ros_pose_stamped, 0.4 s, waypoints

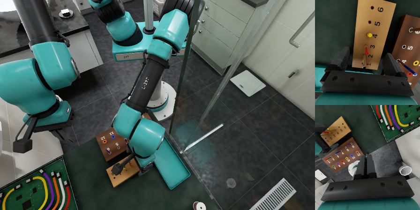R 698 -324 194, 27 1 -96, 7 -100 1, 4. L 771 -127 30, 14 -29 -95, -90 -43 0, 86. Camera 890 -66 630, -50 7 -86, 13 99 0
right_pose: {position: {x: 0.6985, y: -0.3244, z: 0.1940}, orientation: {x: -0.990, y: -0.035, z: -0.138, w: 0.002}}
right_gripper: {position: 0.0036}
left_pose: {position: {x: 0.7708, y: -0.1267, z: 0.0296}, orientation: {x: 0.833, y: -0.528, z: 0.139, w: 0.087}}
left_gripper: {position: 0.0860}

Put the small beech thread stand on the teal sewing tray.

right_gripper: {position: 0.0000}
left_gripper: {position: 0.0399}
